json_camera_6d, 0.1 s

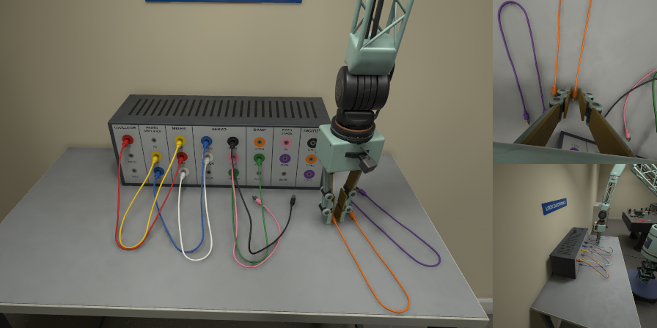R 220 124 894, -1 81 59, -98 11 -17, 21. Base. Camera 619, 0 -84 -55
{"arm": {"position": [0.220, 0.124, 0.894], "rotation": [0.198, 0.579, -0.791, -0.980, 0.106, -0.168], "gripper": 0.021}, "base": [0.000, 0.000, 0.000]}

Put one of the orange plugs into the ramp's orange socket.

{"arm": {"position": [0.220, 0.124, 0.894], "rotation": [0.202, 0.579, -0.790, -0.979, 0.108, -0.171], "gripper": 0.000}, "base": [0.000, 0.000, 0.000]}
